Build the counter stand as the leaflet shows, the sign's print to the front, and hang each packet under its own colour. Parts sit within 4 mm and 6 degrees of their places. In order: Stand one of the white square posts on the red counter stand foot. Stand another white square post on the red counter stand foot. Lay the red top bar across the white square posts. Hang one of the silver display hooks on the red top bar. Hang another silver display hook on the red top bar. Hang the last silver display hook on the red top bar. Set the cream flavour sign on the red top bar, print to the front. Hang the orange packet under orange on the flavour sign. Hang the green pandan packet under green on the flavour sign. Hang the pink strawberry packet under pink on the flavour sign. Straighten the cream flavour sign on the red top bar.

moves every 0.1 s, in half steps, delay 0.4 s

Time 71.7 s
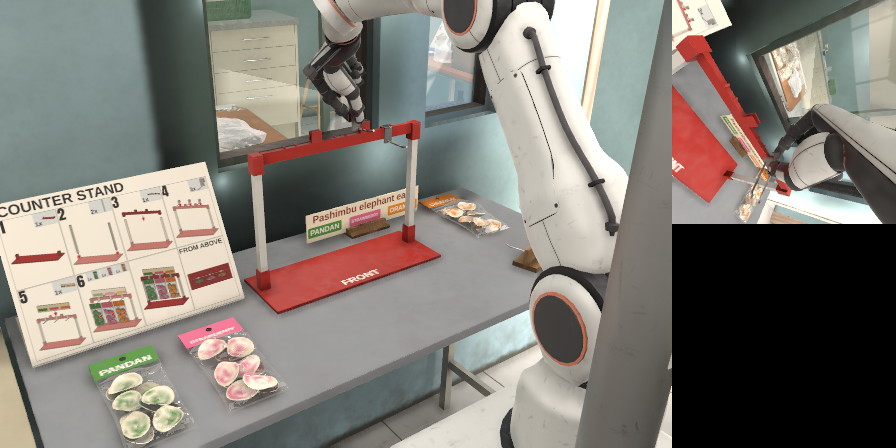C525 R506589573547583530440505580000t530550677i530583680m508550602r487547596l472548587e544520436

hold
hold
hold
R504498499
hold
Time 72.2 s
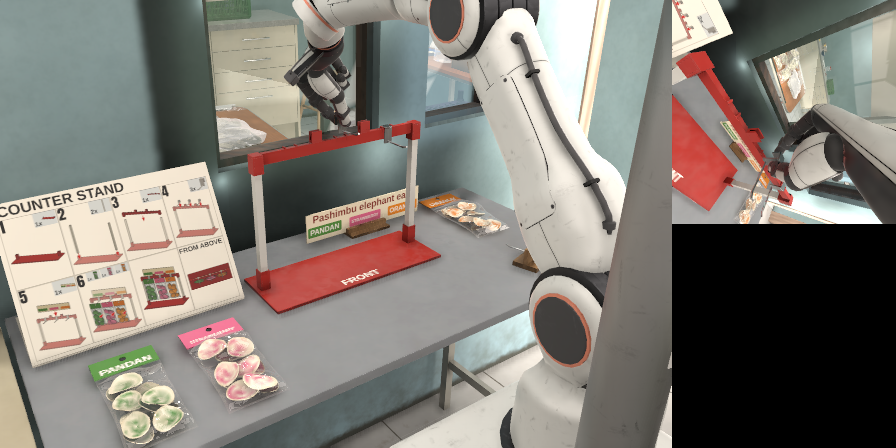C525 R501590573548582531440505580000t530550677i530583680m508550602r487547596l472548587e540522437

R504500499
hold
R502498499
hold
R502502499503498501500
R501510502506496500500
R501514502
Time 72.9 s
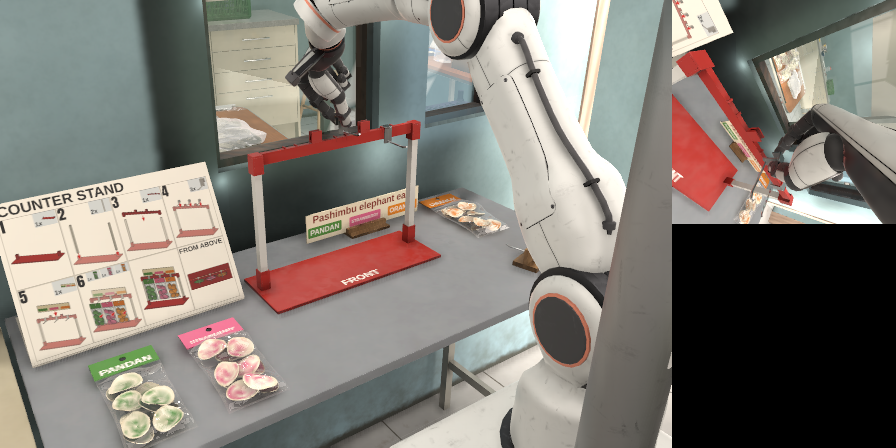C525 R502590573548582531440505580000t530550677i530583680m508550602r487547596l472548587e541522437

R497516503
R497516505
R497512505499500498500
R499510503
R499514498
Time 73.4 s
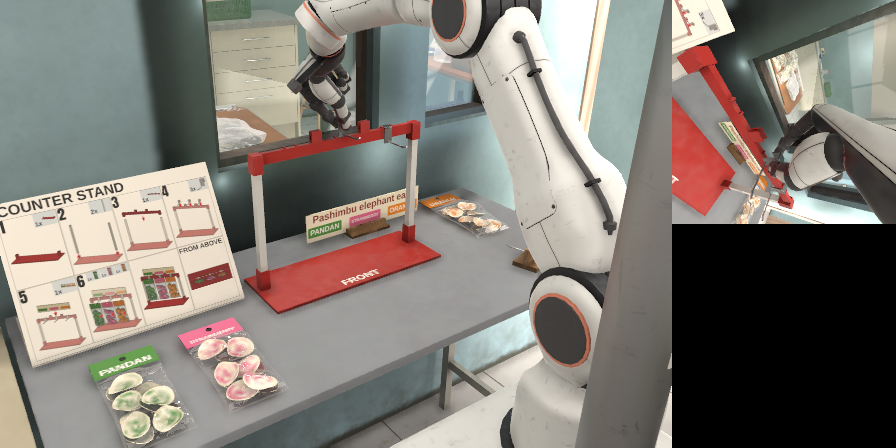C525 R501592574547581534439503579000t530550677i530583680m508550602r487547596l472548587e541521437

R503512497503500503500
R505508494506500505500
hold
R501502497
hold
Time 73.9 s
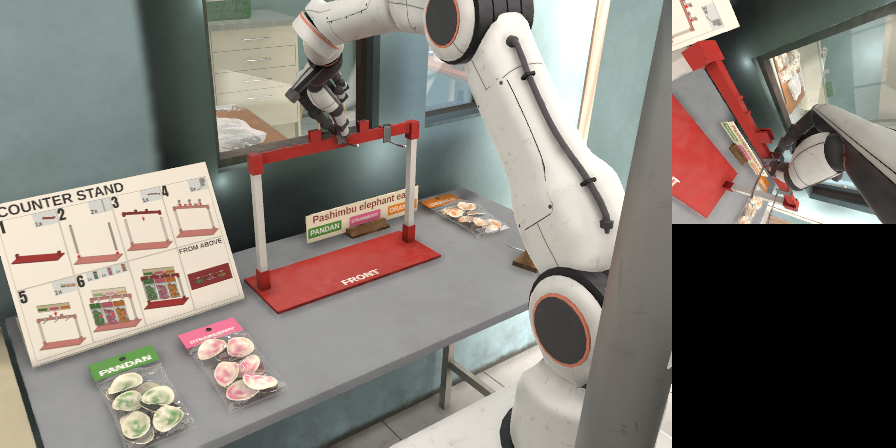C525 R500597575548581533439503579000t530550677i530583680m508550602r487547596l472548587e540523439

hold
hold
R501504497503502501500
R501512497503504501500
R501514496
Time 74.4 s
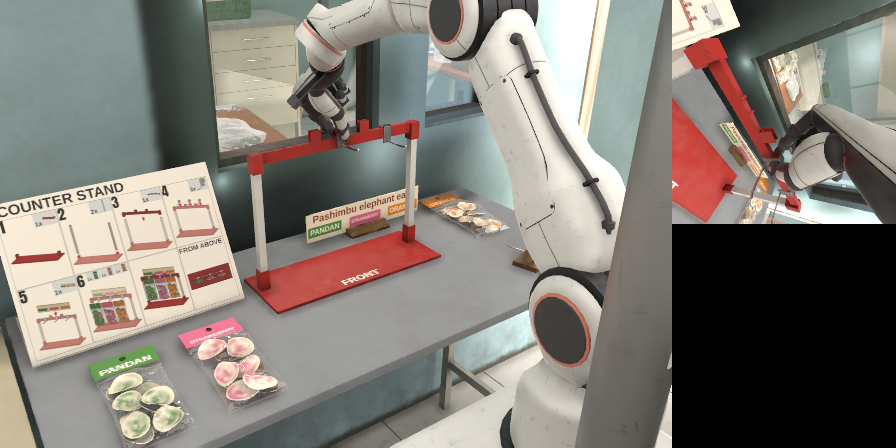C525 R501598575547581535439501579000t530550677i530583680m508550602r487547596l472548587e540522438

R503514497
R503508497
hold
hold
hold
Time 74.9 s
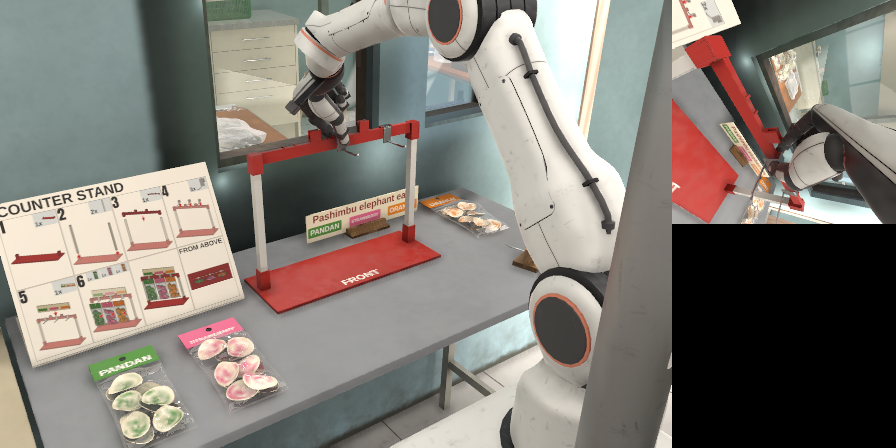C525 R501601574547581535440500580000t530550677i530583680m508550602r487547596l472548587e540522438

Rt505488499i500506500
Rt509489499
Rt511488498
Rt500493500i500505500
Rt493498501i500505499
Rt491501502
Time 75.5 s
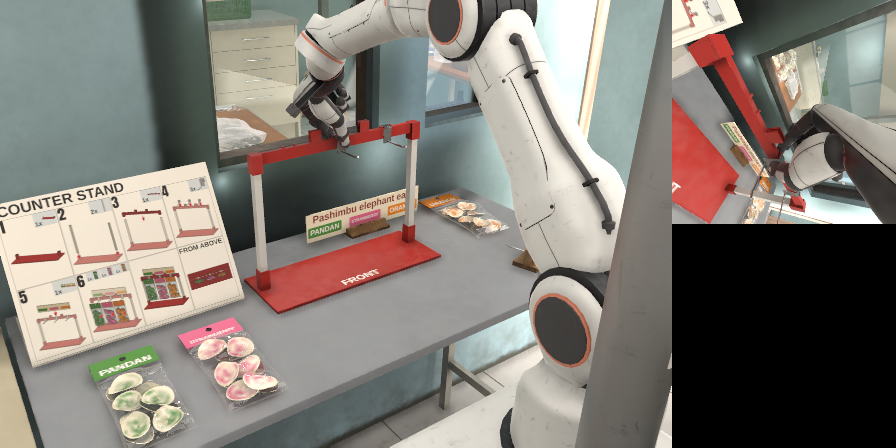C525 R501601574547581535440499580000t531548676i530584679m508550602r487547596l472548587e540522438

Ri499501499
Rt497502501
hold
hold
hold
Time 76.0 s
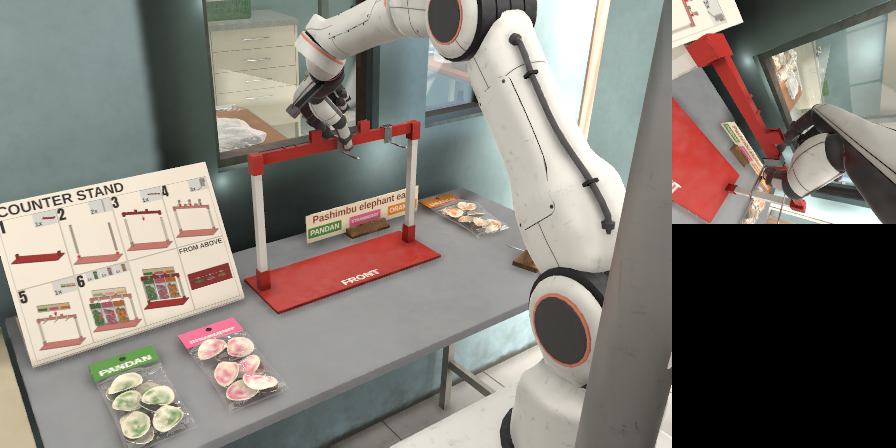C525 R501602574547581535440500580014t532537676i530593679m508550602r487547596l472548587e540522438

R501476497i500501500
R501454497
R500438500503500501500
R499436503
R500446500
R503460495498500501500
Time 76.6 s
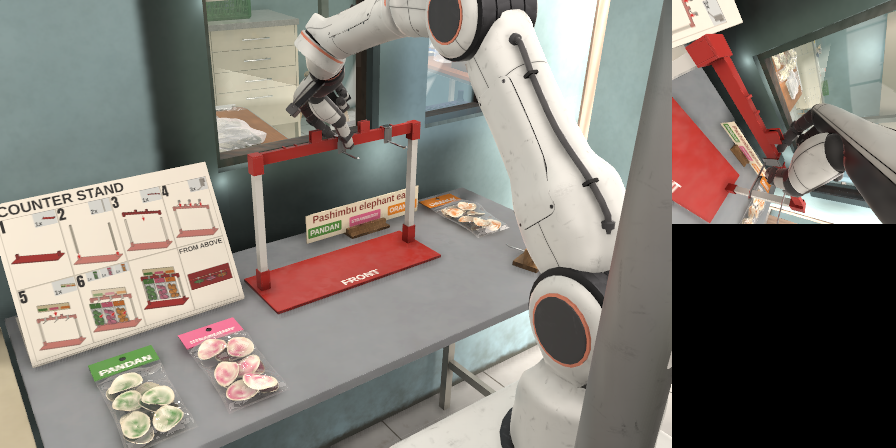C525 R501600574547581535440500580012t530538677i529593678m508550602r487547596l472548587e540522437

R505480494
hold
hold
hold
hold
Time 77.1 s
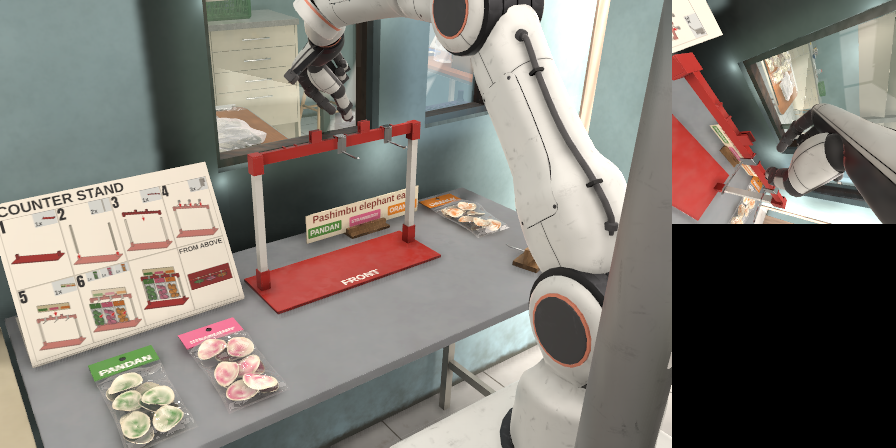C525 R501586574546581536440499580012t530538677i529594678m508550602r487547596l472548587e541520436

B502494500
B505484500
B508473500
B510462500
B512454500
B515447500
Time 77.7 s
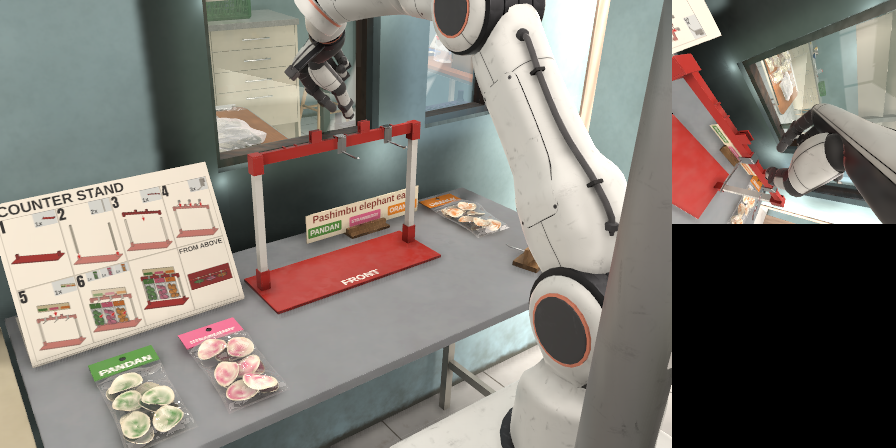C525 R501585575546581536440499580012t530538677i529594678m508550602r487547596l472548587e542520436

B517442500
B517438500
B517438500
B517439500
B516444500
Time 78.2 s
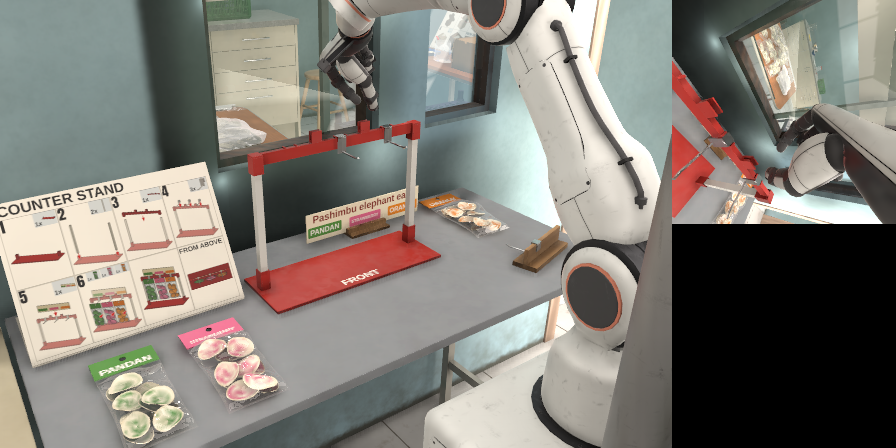C525 R516585592546581536440499580012t530538677i529594678m508550602r487547596l472548587e557520453

B514450500
B512456500
B509465500
B507476500
B504487499
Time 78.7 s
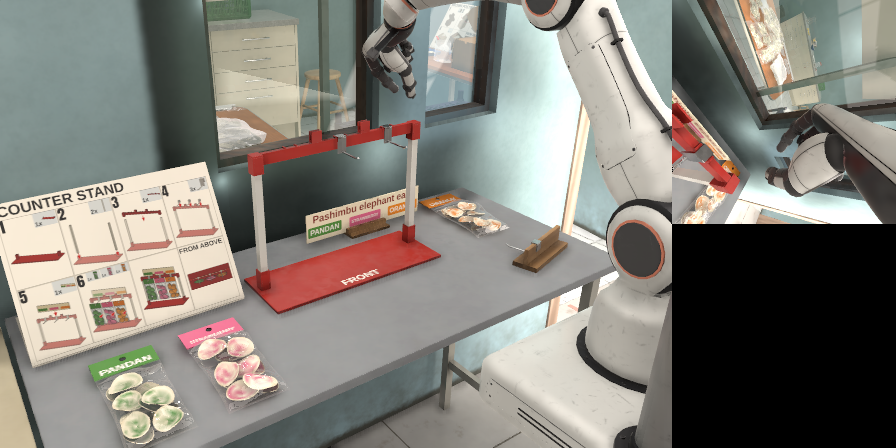C525 R539585618546581535440499580012t530538677i529594678m508550602r487547596l472548587e579520479

hold
hold
hold
R502498499
hold
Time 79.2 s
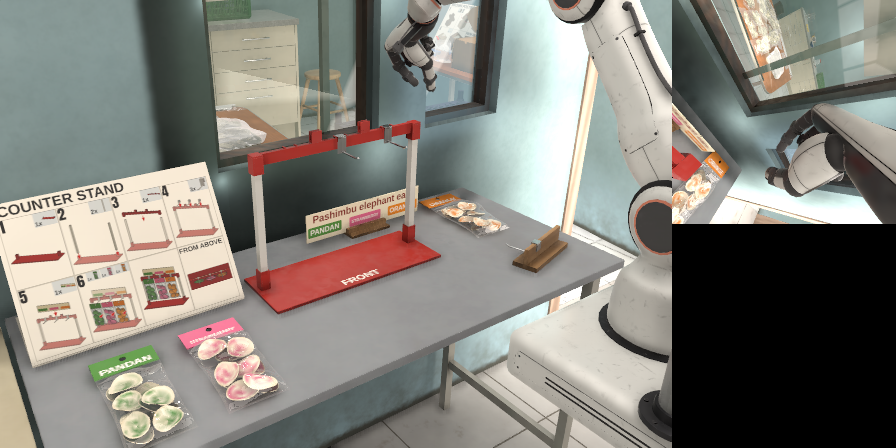C525 R551585632546582535440499580012t530538677i529594678m508550602r487547596l472548587e591520492

hold
hold
R508506493498508501500
R515514489496518501500
R523520486496526501500
